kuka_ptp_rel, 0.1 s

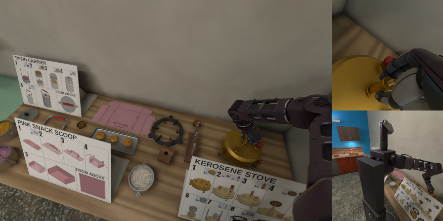R joints 78 48 -126 77 74 -78 159, 425 -401 128, 0 0 -100, -48 -87 0, 16, tips 12 24 104, 20 52 105, 6 52 105, -8 35 49, -18 34 44. Torso joints 862. Base. Camera 126 -10 757, 62 -5 -78, -8 -100 0

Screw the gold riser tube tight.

PTP_REL {A1 0.97, A2 1.99, A3 -1.77, A4 4.87, A5 -7.03, A6 2.42, A7 -3.42}
GRIP(21.6)
SET_thumb({thumb_x 0.1, thumb_y 0.9, thumb_z 0.0})
SET_index({index_x 0.0, index_y 1.4, index_z 0.0})
